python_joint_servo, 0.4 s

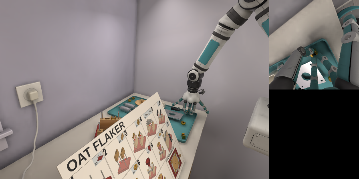R joints 16 31 125 -13 21 -110, 468 -136 803, 3 -9 -100, -29 95 -10, 10, tips 0 -12 147, 107 -34 134, 8 11 147, -8 11 147, -105 -34 136. Torso joints 661. Base. Camera 166 722 1259, 62 -70 -36, -73 -68 4
arm.servo_j([0.275, 0.548, 2.182, -0.234, 0.365, -1.922])
arm.gripper.move(0.010)
arm.move_thumb(0.000, -0.012, 0.147)
arm.move_index(0.107, -0.034, 0.134)
arm.move_middle(0.008, 0.011, 0.147)
arm.move_ring(-0.008, 0.011, 0.147)
arm.move_little(-0.105, -0.034, 0.136)
torso.move(0.661)
base.move(0.000, 0.000, 0.000)

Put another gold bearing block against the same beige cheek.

arm.servo_j([0.266, 0.502, 2.190, -0.214, 0.402, -1.939])
arm.gripper.move(0.000)
arm.move_thumb(0.000, -0.008, 0.144)
arm.move_index(0.103, -0.034, 0.138)
arm.move_middle(0.006, 0.009, 0.145)
arm.move_ring(-0.007, 0.009, 0.145)
arm.move_little(-0.107, -0.035, 0.135)
